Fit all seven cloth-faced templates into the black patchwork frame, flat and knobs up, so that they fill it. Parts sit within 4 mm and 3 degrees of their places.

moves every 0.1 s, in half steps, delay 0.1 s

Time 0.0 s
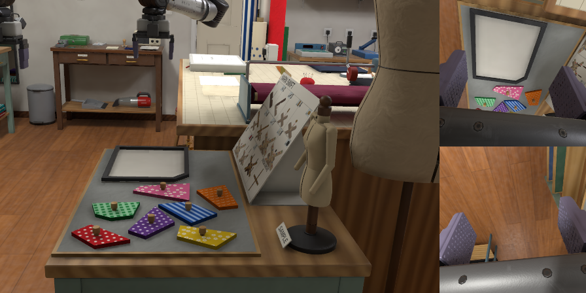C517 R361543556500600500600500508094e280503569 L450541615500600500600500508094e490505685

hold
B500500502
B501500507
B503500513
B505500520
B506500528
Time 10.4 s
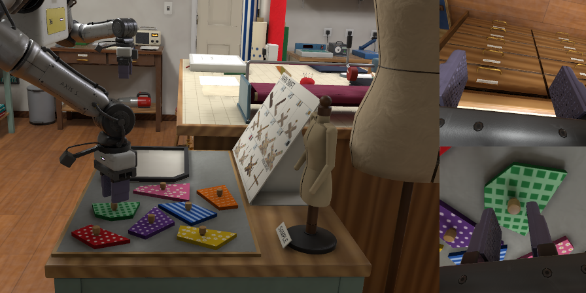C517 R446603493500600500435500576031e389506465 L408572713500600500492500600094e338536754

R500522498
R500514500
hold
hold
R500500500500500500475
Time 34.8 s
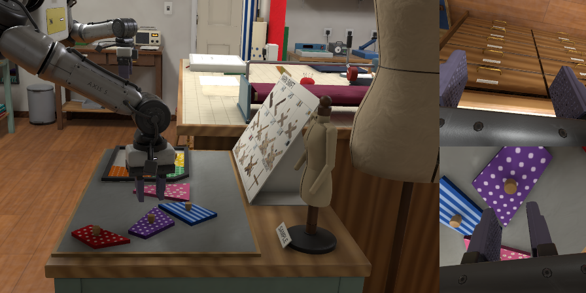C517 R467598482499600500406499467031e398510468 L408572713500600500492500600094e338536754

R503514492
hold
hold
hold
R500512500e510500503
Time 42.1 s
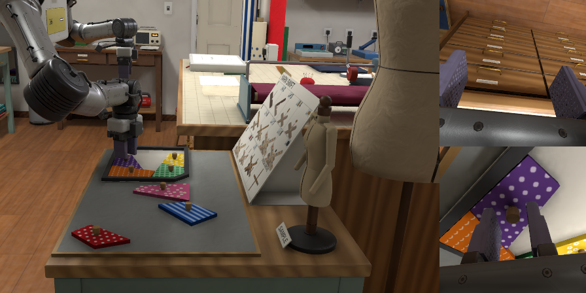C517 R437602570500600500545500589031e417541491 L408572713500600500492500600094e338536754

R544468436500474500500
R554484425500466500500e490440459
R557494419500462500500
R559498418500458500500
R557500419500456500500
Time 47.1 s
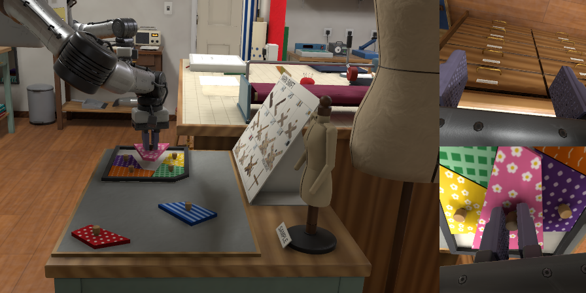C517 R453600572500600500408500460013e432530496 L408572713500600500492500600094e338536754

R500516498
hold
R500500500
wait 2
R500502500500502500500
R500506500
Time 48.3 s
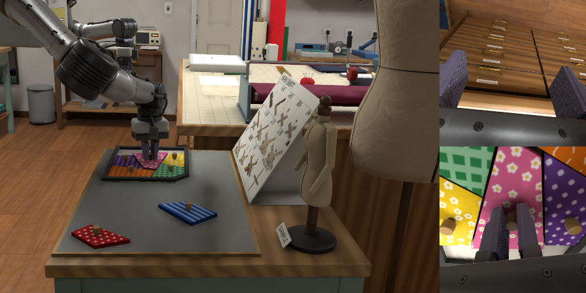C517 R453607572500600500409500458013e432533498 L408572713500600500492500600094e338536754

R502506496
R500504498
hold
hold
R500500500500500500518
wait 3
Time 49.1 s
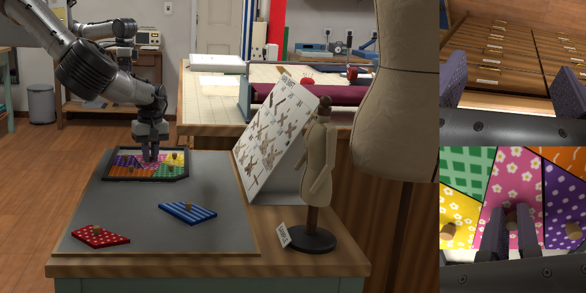C517 R453607572500600500409500459013e431533498 L408572713500600500492500600094e338536754

hold
hold
hold
hold
R498480500
R497460494
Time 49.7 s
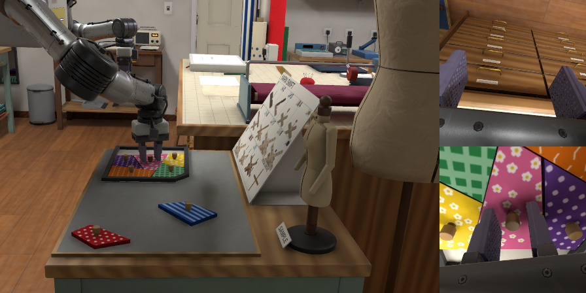C517 R453607572500600500409500459031e431533497 L408572713500600500492500600094e338536754

R499450468
R496452438500498500500
R492468412e454450434
R489486399500496500500e442450431
R489496395500496500500
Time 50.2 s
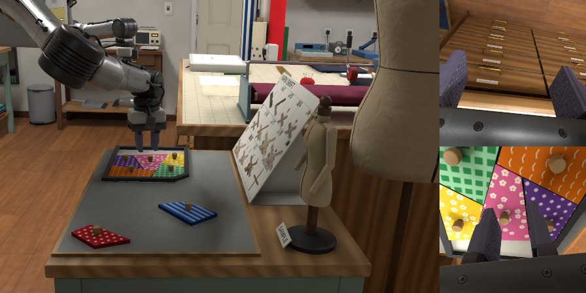C517 R452596557500600500409500457031e422521483 L408572713500600500492500600094e338536754

R488498393500496500500
R490500392500496500500
R491500394500496500500
R491500394500496500500
R491500394498494500500
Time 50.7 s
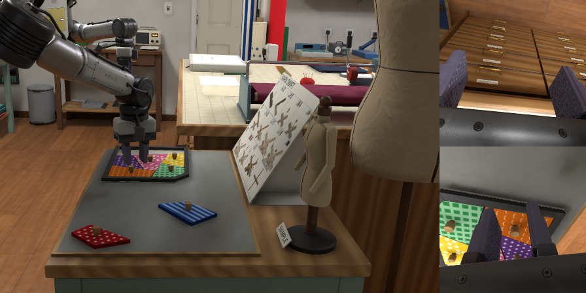C517 R449596528500600501411500454031e402510470 L408572713500600500492500600094e338536754

R490500392
R491500394500496500500
R491500394500494500500
R491500394500494500500
R491500394500496500500
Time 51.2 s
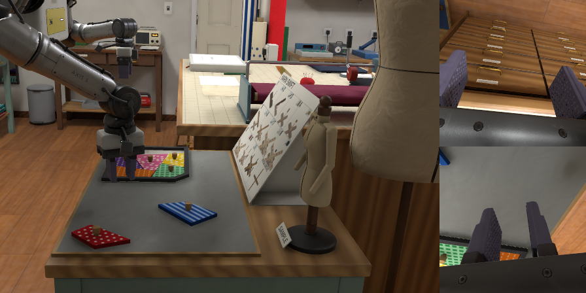C517 R446596499500600500414500449031e388502464 L408572713500600500492500600094e338536754

R491500394500496500500
R491502396
R489504403498496500500
R493510418
R494516436
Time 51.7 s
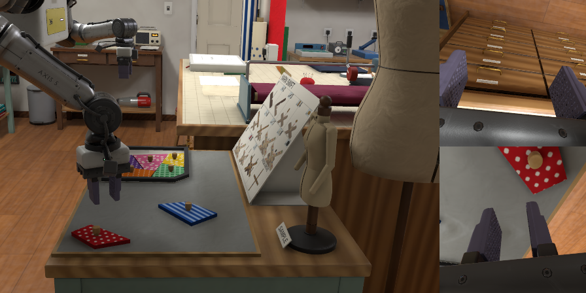C517 R444596474500600500415500447031e382498463 L408572713500600500492500600094e338536754

R496520458
R498520476
R499514492
hold
hold
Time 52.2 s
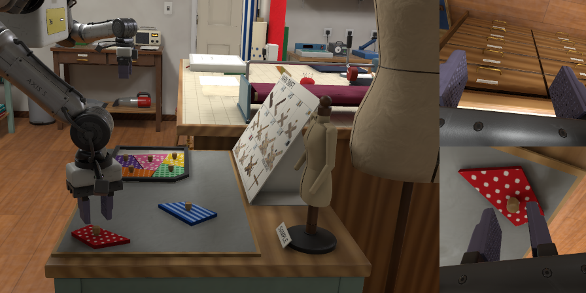C517 R443601463500600500416500446031e383499463 L408572713500600500492500600094e338536754

hold
R500512500500498500500
R500524500
R500528500
R498528500500500500494
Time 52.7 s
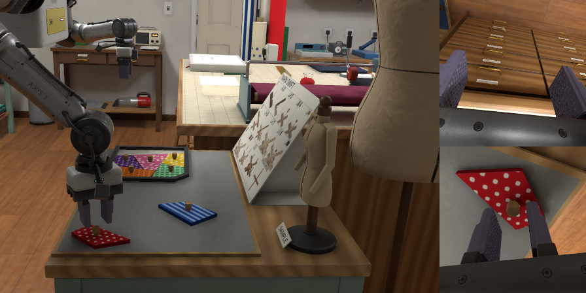C517 R443603463500600500416500445031e384501463 L408572713500600500492500600094e338536754

R500522500
R500514500
R500506500
hold
hold
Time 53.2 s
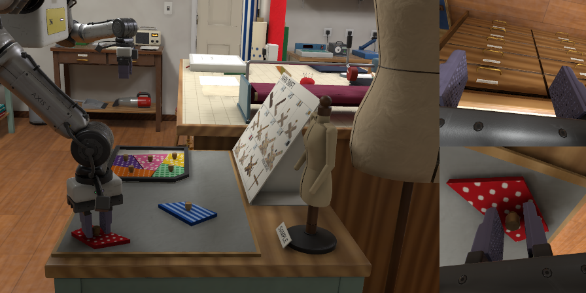C517 R442608463500600500416500445025e386503464 L408572713500600500492500600094e338536754

R500500500500500500475
hold
hold
hold
hold
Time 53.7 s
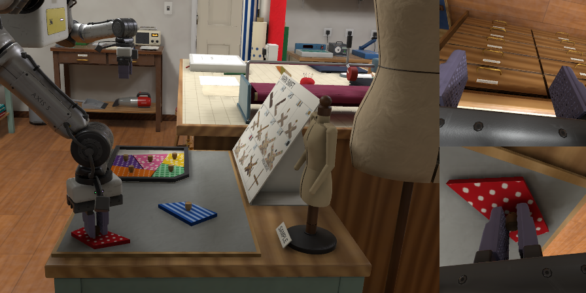C517 R442608463500600500416500445013e386503464 L408572713500600500492500600094e338536754

hold
R500478500
R501456506500502500500
R504442524500508500500
R508440547502516500500
R513454575502528500500
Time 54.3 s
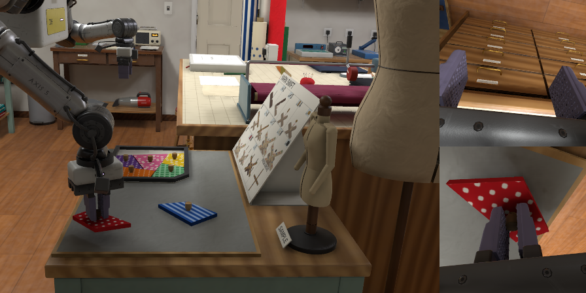C517 R443599467500600500414500449013e383499463 L408572712500600500492500600094e338536754

R514476593500538500500
R515492603500544500500
R515498605500548500500
R515500605500552500500
R515500605500556500500e549524512
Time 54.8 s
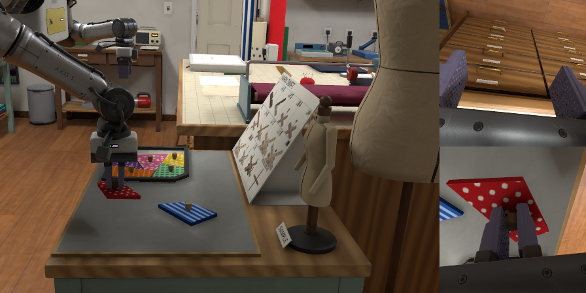C517 R447594496500600500400500490013e387502464 L408572713500600500492500600094e338536754

R515500605502558500500
R517500605502560500500
R515502605500562502500
R516500607500564500500
R515500605500564500500
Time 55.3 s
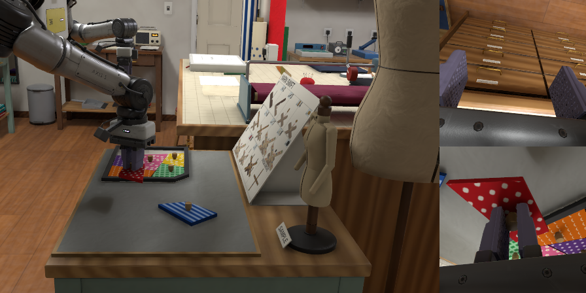C517 R451594521500600500408500540013e400508468 L408572713500600500492500600094e338536754

R515500603502564500500
R515500605502564500500e568538546
R515500605500562500500
R517500605500562500500
R515502605500562500500
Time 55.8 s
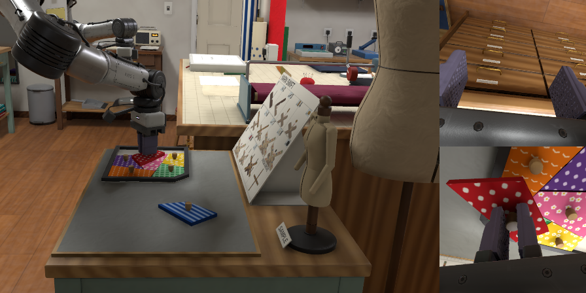C517 R456594550500600500446500584013e418519480 L408572713500600500492500600094e338536754

R515500605502558500500
R515500605502554500500
R515500603500552500500e555538581
R515500603500550500500
R515506601500544500500
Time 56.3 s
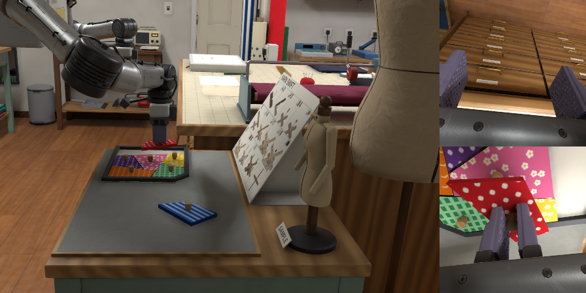C517 R460594581500600500500500600013e437534504 L408572713500600500492500600094e338536754

R512516593500538500500
R510528571502526500500
R506538548502516500500
R504538522500508500500
R501532506
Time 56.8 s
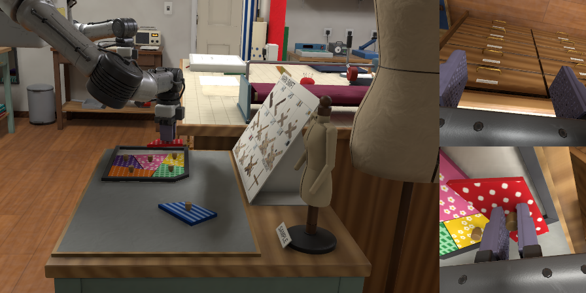C517 R463602598500600500522500598013e441543521 L408572713500600500492500600094e338536754

R500518498
hold
hold
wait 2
R500502500
R500506502500502498500
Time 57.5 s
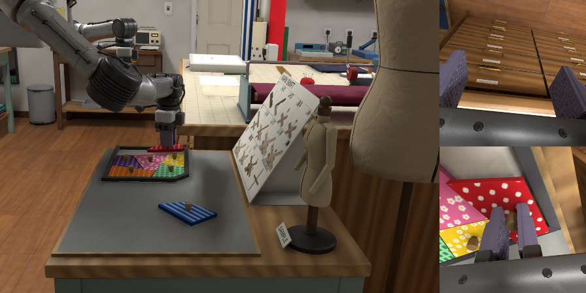C517 R463604598500600500522500598013e440544521 L408572713500600500492500600094e338536754

R500510502
R500510500
R502508500e502496502
R506508499
R506508499
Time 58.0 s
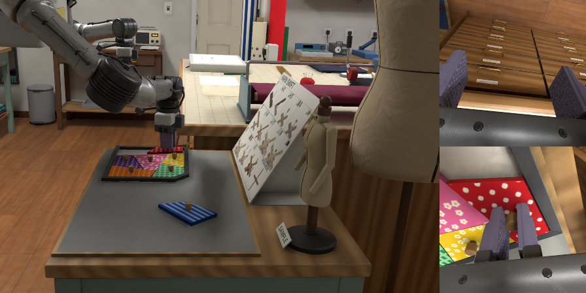C517 R463606598500600500523500597013e440545521 L408572713500600500492500600094e338536754

R504506500
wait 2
R500500500
hold
R500500500500500500518
hold
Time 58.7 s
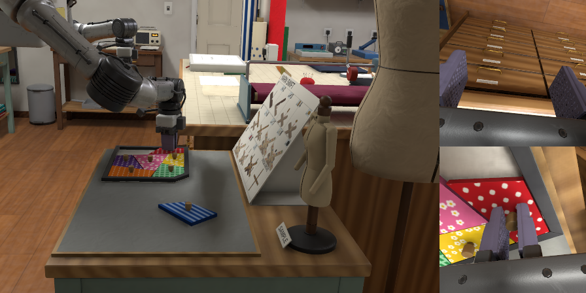C517 R464607598501600500523500597013e440545522 L408572713500600500492500600094e338536754

hold
hold
hold
hold
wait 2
R500480498
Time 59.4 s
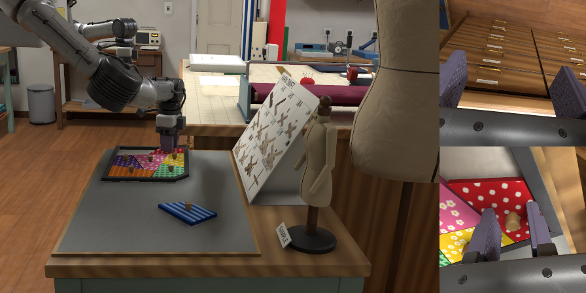C517 R464607598500600500523500597031e440545522 L408572713500600500492500600094e338536754

R501460494500498500500
R509450469500488500500
R515452440500474500500
R518468414500460500500
R521484402500450500500
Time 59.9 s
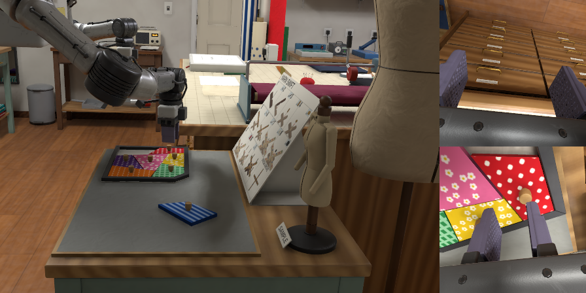C517 R466598592501600500513500599031e440539515 L408572713500600500492500600094e338536754

R521496398498442502500e475454428
R523498398498438500500e474452434
R523500400500434500500
R521500402500434500500
R522502404500434500500
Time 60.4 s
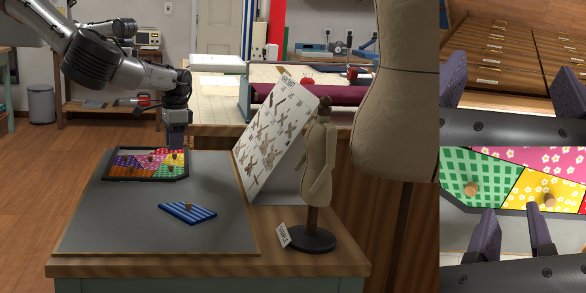C517 R471596565500600500460500591031e433527496 L408572713500600500492500600094e338536754

R522500408500432500500
R520500408498432500500
R520500408498432500500
R522500406500432500500
R522500404500432500500
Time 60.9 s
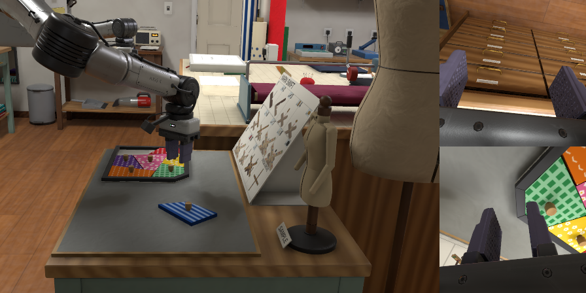C517 R478596536500600500411500545031e423518483 L408572713500600500492500600094e338536754

R521500400500434500500e478474476
R523500398500436500500
R523500400500440498500
R520504406500446498500
R517510420498458500500
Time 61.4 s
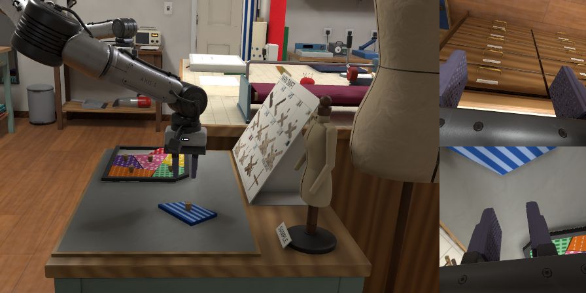C517 R483596512500600501400500493031e418513478 L408572713500600500492500600094e338536754

R515516438498470500500
R511520461500482500500
R504522478500492500500
R501514492
hold
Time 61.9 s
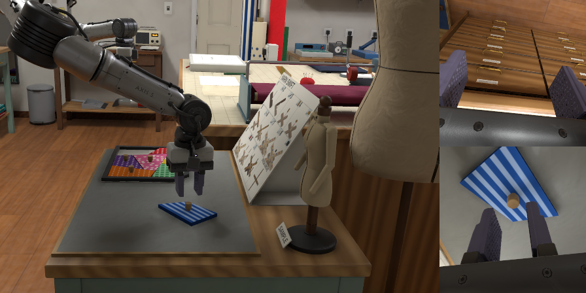C517 R486601496500600500405500468031e417515478 L408572713500600500492500600094e338536754

hold
hold
R500512500500498500500
R500524500
R498530502
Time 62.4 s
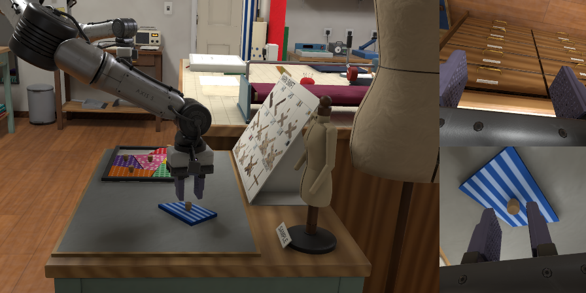C517 R486603497500600500405500467031e417515478 L408572713500600500492500600094e338536754

R498526502500500498494
R500522500
R500514500
R502506500
hold
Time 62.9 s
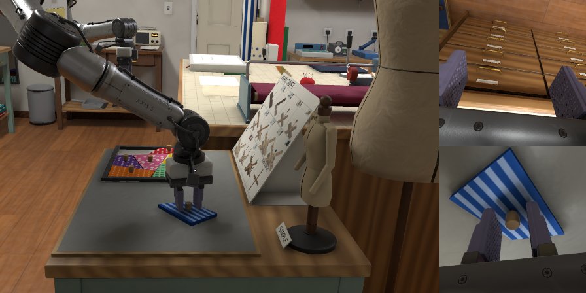C517 R486608497501600500406501467029e418519480 L408572713500600500492500600094e338536754

R500500500
R498500500500500500475
hold
R500500500
hold
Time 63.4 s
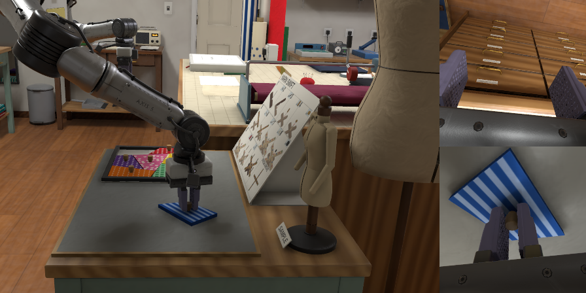C517 R486608497501600500406501467014e418519480 L408572713500600500492500600094e338536754

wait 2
R500480500
R498458504500502500500
R490440521500510500500e490466483
R480438542500520502500
R468454567500534502500
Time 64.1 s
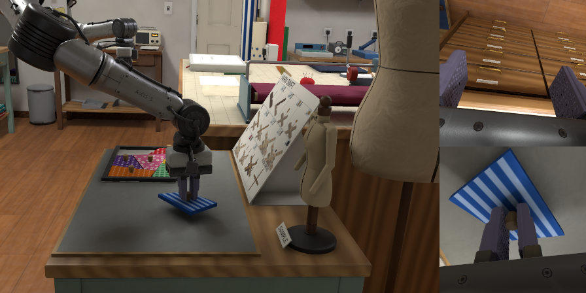C517 R485599500501600500404501472013e416513477 L408572712500600500492500600094e338536754

R457476586500546502500
R454492596500556500500
R454498596500562500500
R454500592502566500500
R456500590502566500500
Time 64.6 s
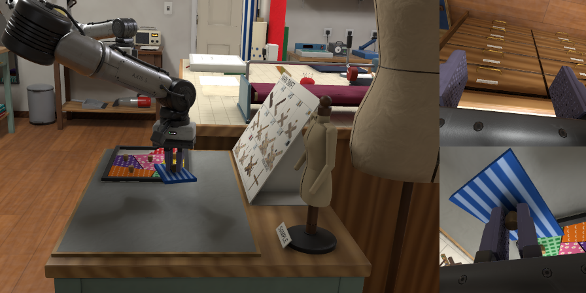C517 R474594521500600499401500514013e415513477 L408572713500600500492500600094e338536754

R458500588500568500500e522516518
R459500586500568502500
R461500584502568502500
R459500584502568500500
R457500584500568500500
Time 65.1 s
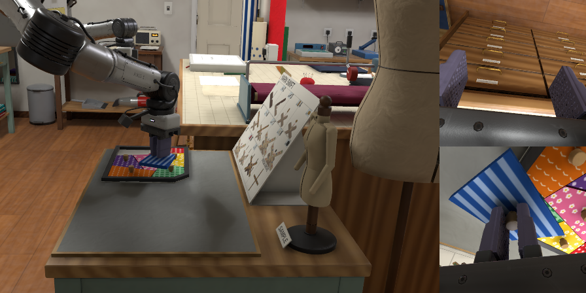C517 R462594547500600500433500574013e422520483 L408572713500600500492500600094e338536754

R459500586500568500500
R458502588500566500500
R456500590500566500500e533544551
R456500592502566500500e533544557
R456502594502562502500
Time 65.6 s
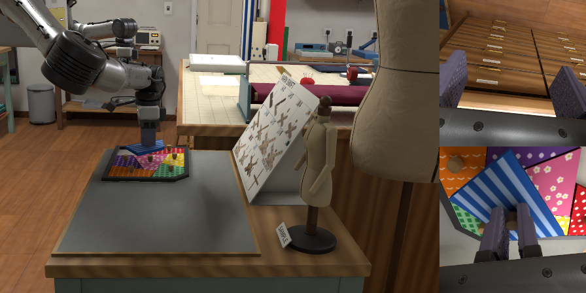C517 R450594571501600500489500599013e430532496 L408572713500600500492500600094e338536754

R456508592500556502500
R457516586500548500500
R468528565500534500500
R478538542500520500500
R490538519500510500500
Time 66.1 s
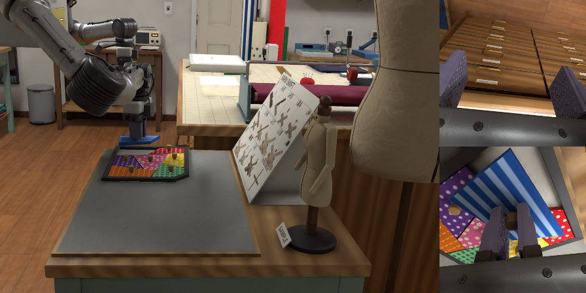C517 R441597592500600500530500596013e433545510 L408572713500600500492500600094e338536754

R497530506
R500516500
hold
hold
hold
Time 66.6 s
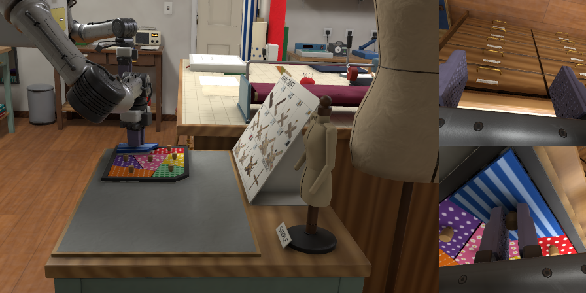C517 R439604594500600500534500594013e432549513 L408572713500600500492500600094e338536754

R502502500
R502506498
R500508498
R500510500
R500510500
R500508500
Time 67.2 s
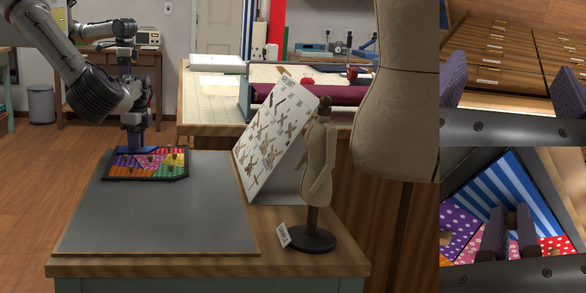C517 R439606594500600500534500594013e431550513 L408572713500600500492500600094e338536754

R500508500
R500506500
R500504500
hold
hold
R500500500500500498518
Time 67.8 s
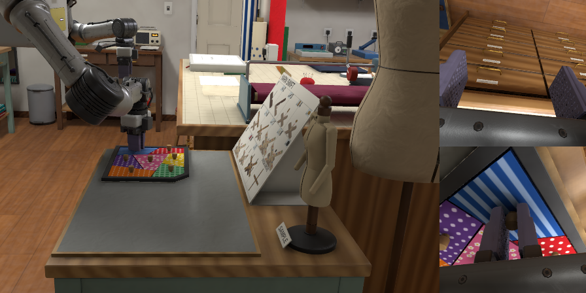C517 R439607594500600500534500594013e431550514 L408572713500600500492500600094e338536754

hold
R500502500
hold
hold
hold
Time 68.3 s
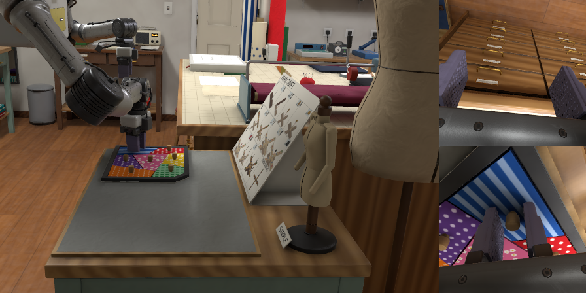C517 R439608594501600500534500594030e431550514 L408572713500600500492500600094e338536754

hold
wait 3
R500480500e508488497
R498460500502500500540e514480495
R494440499500500500540
R482428498500502502540
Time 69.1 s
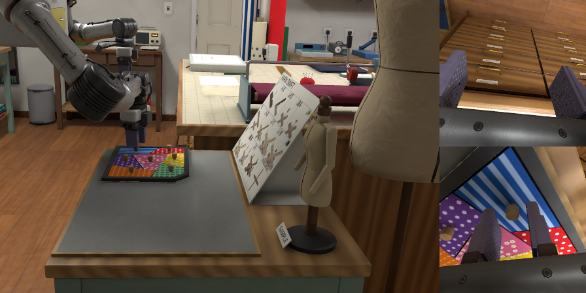C517 R439602594501600500534499594031e432548513 L408572713500600500492500600094e338536754

R466424497500500502540
R453432496500500500540
R451444496500500500540
R455458496498500502539
R468470497
